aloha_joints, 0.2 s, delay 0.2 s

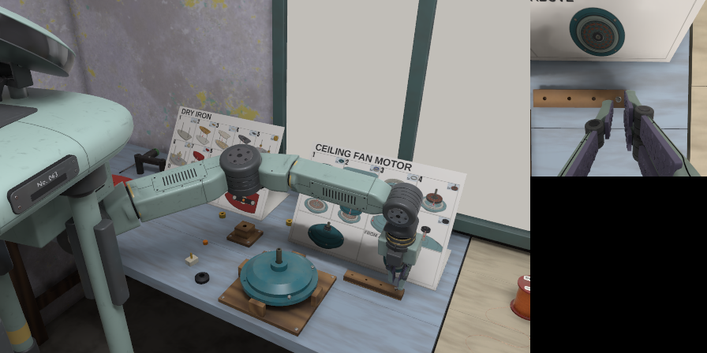R joints 47 100 102 55 90 86 -88, 480 -656 846, 25 -5 -97, -22 -98 0, 13. Torso joints 619. Base. Camera -411 -629 1569, 84 28 -47, 31 -95 -2
[0.813, 1.752, 1.775, 0.956, 1.567, 1.503, -1.540, 0.11, 0.619, 0.000, 0.000, 0.000]

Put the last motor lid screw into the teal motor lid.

[0.807, 1.739, 1.782, 0.968, 1.576, 1.487, -1.547, 0.11, 0.619, 0.000, 0.000, 0.000]
